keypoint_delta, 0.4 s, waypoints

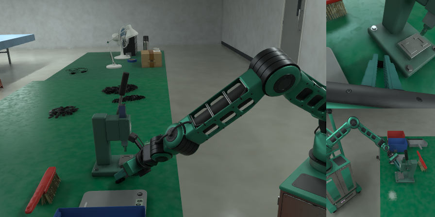R -176 602 973, -59 65 49, 64 0 77, 15. Camera 629, -1 33 94, 100 2 0

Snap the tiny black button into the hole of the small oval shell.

R499503500510500511491500488
